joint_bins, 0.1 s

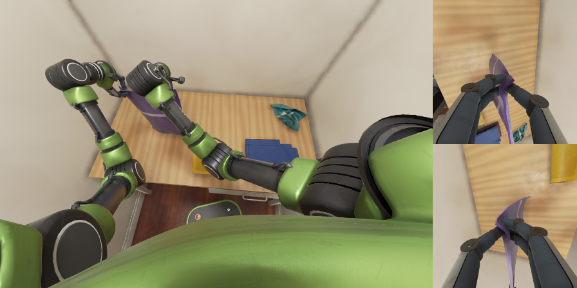R joints -39 35 98 -43 -90 -144, 622 75 1210, 29 -8 -95, -92 25 -31, 0, tips 0 -4 146, 12 4 146, -12 5 147. L joints 12 30 108 30 -87 152, 675 275 1209, 29 -8 -95, 85 -44 30, 0, tips 0 4 146, 12 -6 147, -12 -6 147. Torso joints 737. Base. Head -12 64. Camera 96 -11 1722, 43 -9 -90, -21 -98 0

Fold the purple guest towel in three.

128 126 126 130 130 129 0 128 128 128 128 128 128 128 128 128 128 125 127 128 130 126 0 128 128 128 128 128 128 128 128 128 128 128 128 128 128 128
